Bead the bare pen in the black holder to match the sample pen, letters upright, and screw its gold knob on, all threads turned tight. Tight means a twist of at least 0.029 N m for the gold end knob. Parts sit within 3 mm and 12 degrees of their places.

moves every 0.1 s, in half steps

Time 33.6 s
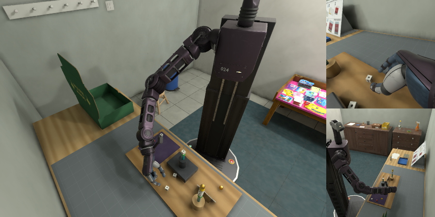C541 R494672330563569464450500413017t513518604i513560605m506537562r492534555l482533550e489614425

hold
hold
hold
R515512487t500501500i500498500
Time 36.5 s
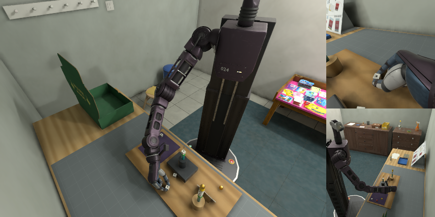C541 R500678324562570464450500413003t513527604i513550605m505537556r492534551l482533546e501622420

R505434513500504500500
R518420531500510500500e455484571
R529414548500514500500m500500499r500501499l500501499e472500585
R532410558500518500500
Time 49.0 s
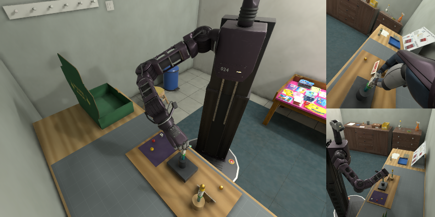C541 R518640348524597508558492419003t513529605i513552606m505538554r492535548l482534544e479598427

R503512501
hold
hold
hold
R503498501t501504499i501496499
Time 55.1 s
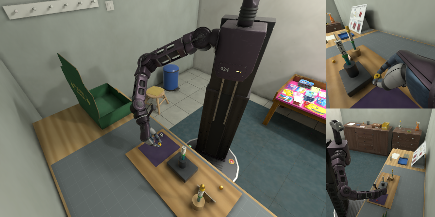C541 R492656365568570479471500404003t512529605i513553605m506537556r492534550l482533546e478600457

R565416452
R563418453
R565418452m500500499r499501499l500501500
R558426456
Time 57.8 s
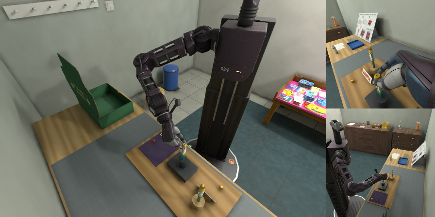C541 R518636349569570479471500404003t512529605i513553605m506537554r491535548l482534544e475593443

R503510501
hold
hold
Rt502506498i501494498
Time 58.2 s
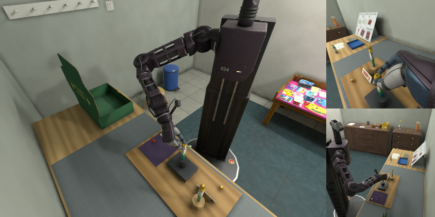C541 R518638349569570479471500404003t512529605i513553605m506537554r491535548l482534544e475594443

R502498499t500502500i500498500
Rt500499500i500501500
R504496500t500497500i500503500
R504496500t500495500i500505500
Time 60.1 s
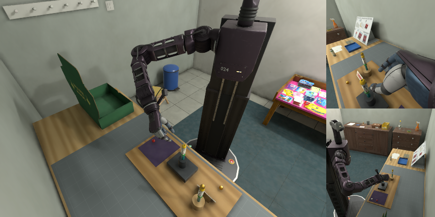C541 R505627353569570479471500404022t512515605i513565606m505536566r491534556l482533549e472585449

Rt500475499i504524499m499533540l500500501
Rt500477498i505518499m500551534
Ri505511499m501539518
Ri504506499m502526503
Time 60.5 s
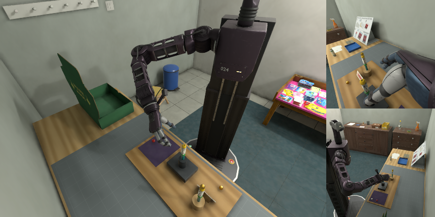C541 R505627353569570479471500404078t512492604i518586605m504579606r491534555l482533550e472585449

Rm501510499
hold
hold
Ri500501500m500501500
hold
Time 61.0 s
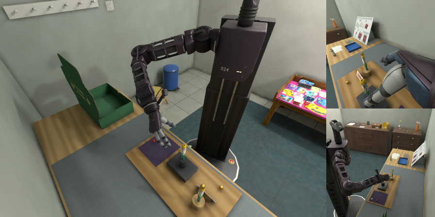C541 R505627353569570479471500404080t512490603i520589604m505589605r491534555l482533550e472585449

R516498491503498505500t500516501i500488501m500487500
R543498478507492517500m500488500
R569498464510486526500t500514501i500488500m500488500
R585498452511482535500t500511500i500491499m500488500
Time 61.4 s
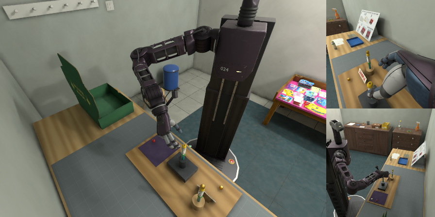C541 R515627348560579488478502403058t513505605i520575605m505577605r491534555l482533550e472586442

R592502448513482539500t500514500i500489500m500488500
R594514447513482539500i500488500m500488500
R588530453511482535500t500501500i500498500m500498500e540510388
R581548457510482534500t500505499i500497499m500497499r500500499l501500499e548512397
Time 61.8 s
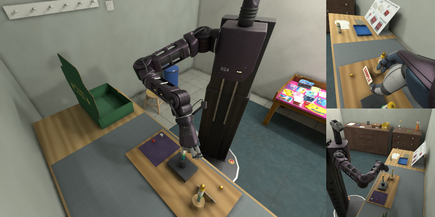C541 R531631338540591500489505401036t513516605i520565605m505565605r491534555l482533550e478588418

R573562462509484529500t500502500i500495500m500495500r501500500l501499500
R567574467508488527500i500495500m500495500r501500500
R561580470507488526500i500496500m500496500r500500501
R560582471507488524500t500503500i500499500m500499500r499500500
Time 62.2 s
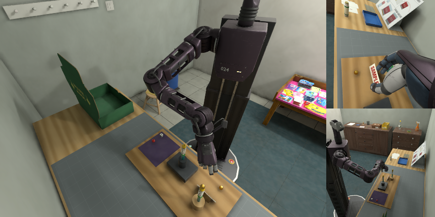C541 R545648330519598511498512401030t513518605i520561605m505561605r492534556l483532550e491594401

R558582472506488522500t501508498i499497499m500497499r499500498l500500498
R558582472506490522500t500502499i500499500m500499500r500500499l500501500
R551572476505490520500t500498500r500500501e573524454
R542556481504492516500r500500501l500500501e564514462
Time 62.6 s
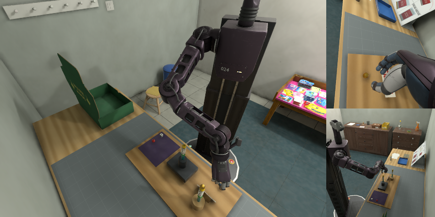C541 R555664325503599516504516401026t513521604i520560605m505560605r492534555l482533550e506600390

R527536487502494512500
R513516495
hold
hold
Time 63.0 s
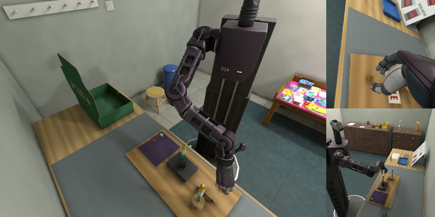C541 R558668323499598517505517402028t513519604i520560605m505560605r491534555l482533550e512602387

hold
hold
R504522500t500503500m500499500
R505544497t501507499i499497500m500497500r500500498l500500498
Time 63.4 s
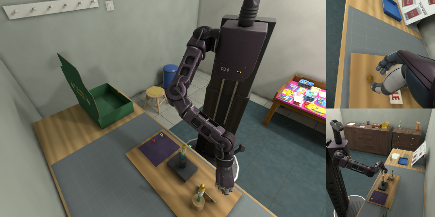C541 R558671323499598517505517402027t513520604i520560605m505559605r491534555l482533550e513602387

R504548500t500502500i500499500m500499500r500501500l501500500
R504538503500500500500t500505499i500497500m500497500r500500499l500500499
R502522503t499497500i501500500m500500501r500500501l500500501
R502508503
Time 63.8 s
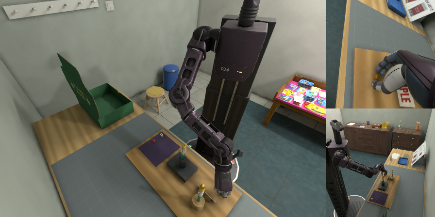C541 R558677324499598518505518402021t513523604i520557605m505557605r492534555l482533549e516607388

Rt500497501i500501500m500501500
hold
hold
hold
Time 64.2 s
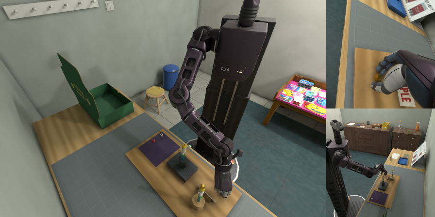C541 R558678324499598517505518402024t513521605i520558605m505558605r492534555l482533550e516607388

hold
R500498500
hold
hold
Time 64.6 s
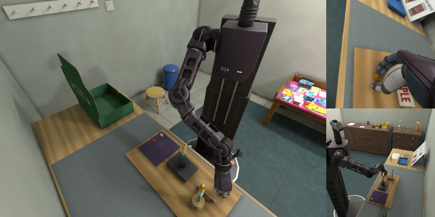C541 R558677324499598517505518402024t513521605i520558605m505558605r492534555l482533550e516607388

hold
hold
Rt500506500i500496500m500495500
hold
Ri500496500m500495500
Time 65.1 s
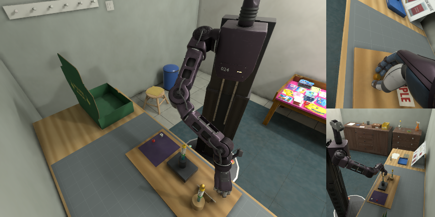C541 R558677324499598517505518402016t513526605i520555605m505554605r492534555l482533550e516607388

Rt500505500i500496500m500495500
Rt500505500i500496500m500495500
Rt500505500i500496500m500495500
Rt500500499i500495500m500500499
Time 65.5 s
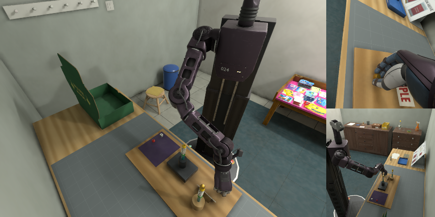C541 R558677324499598517505517402010t513528605i520551605m505550606r492534555l482533550e516607388

Ri500497500m500501499
Rt500507498i499499499m500497498
Rt501511497i499499499m500495499r500500498l501500498
R501486502t501510498
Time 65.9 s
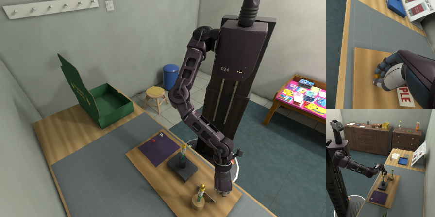C541 R558677324499598518505518402008t513530604i520551605m505550605r492534554l482533549e516607388

R499458503500496500500t501509498i499497499r500500497
R491432508500484500500i499496499m500495498l500500498
R477414515500464500500i499495499r500500498e437442503
R465406524500448500500t500509497i499495498m500494497r500500498l500500498e426428512
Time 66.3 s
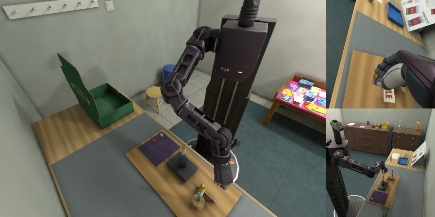C541 R554662326496599516522517404008t513530605i520551606m505550606r492534552l482533547e508599388

R460406527500440500500t500510497i499494498r500500498l501501498
R458406528502438499500m499493497r500500498
R458404528502438499500r500500498l500501498
R458408528502438499500r500500498
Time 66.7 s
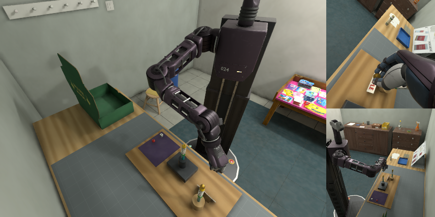C541 R545643331489599513561517422007t513530605i520551605m505549605r492534550l482534545e494585393

R458416528503436501500
R460428527500436500500
R460444527500436500500t500511496m500495498r500501499l500501499
R458462528502436499500
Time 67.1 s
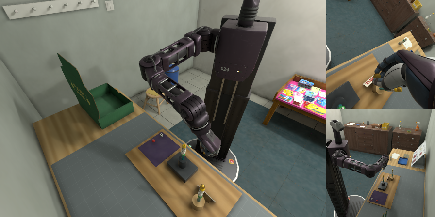C541 R536629337484599507589517457007t513530605i520551605m505549605r492534548l482534544e488577398

R457478529503436501500
R458490528503436501500e492482507
R458498528500436500500r500501499e491462505
R458498528500438500500e496456497
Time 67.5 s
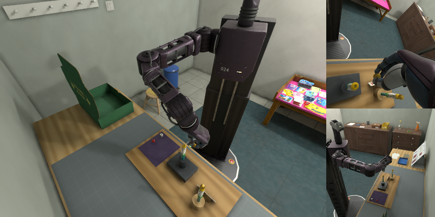C541 R526628343483599499599517502007t513530604i520551605m505549605r492535548l482535543e486573400

R458498528501440502500e500458496
R462498526501444502500e500462496
R470500519500454500500
R480498513502468499500t499510497r499501500
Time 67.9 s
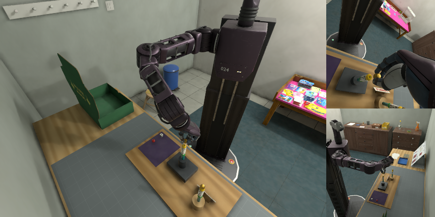C541 R519628347484599493591517537007t513530604i520551605m505549605r492535547l482535543e485566400

hold
R499500503501496502500
R503500501
hold
hold
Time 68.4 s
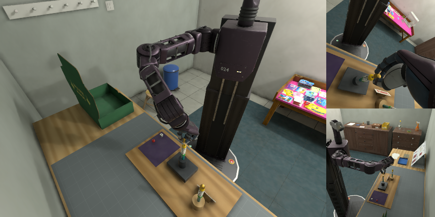C541 R518628348484599493590517541007t512530605i520551605m505549605r491536547l482535543e485567399

hold
R504512500503500494500
R507524501509500488500
R507522501509500491500
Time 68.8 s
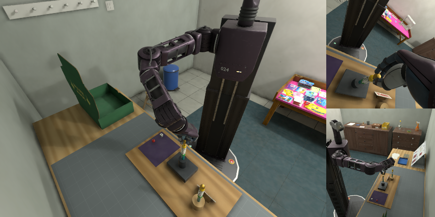C541 R518631348490599497590511541007t512530605i520551605m505549605r491536547l482535543e486569398

R504514500
R503510501
R503508501
R503504501
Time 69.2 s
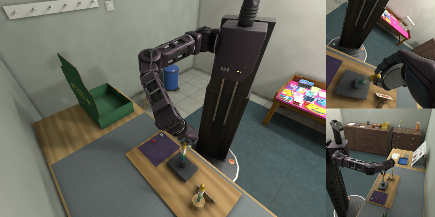C541 R519633348490599497591510541007t512530605i520551605m504549605r491536547l482535543e487571398

hold
hold
R501504502500520500500t500511496m500493497e492492507
R501504502500544500500t500512496
R499502503500578500500
